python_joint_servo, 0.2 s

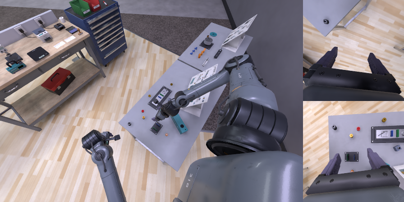R joints -5 75 -47 122 -16 -43 -92, 323 -343 219, 42 2 -91, 5 -100 0, 81. L joints 15 -9 -31 84 15 -102 52, 464 -9 259, -1 -5 -100, -56 83 -3, 94. Torso joints 742. Base. Camera 193 -55 1007, 24 -40 -88, -86 -52 0
right.servo_j([-0.090, 1.315, -0.822, 2.129, -0.279, -0.745, -1.600])
right.gripper.move(0.081)
left.servo_j([0.271, -0.161, -0.545, 1.468, 0.259, -1.772, 0.906])
left.gripper.move(0.094)
torso.move(0.742)
base.move(0.000, 0.000, 0.000)

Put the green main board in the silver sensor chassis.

right.servo_j([-0.285, 1.208, -0.837, 2.132, 0.259, -0.781, -1.990])
right.gripper.move(0.049)
left.servo_j([0.270, -0.160, -0.547, 1.470, 0.259, -1.773, 0.906])
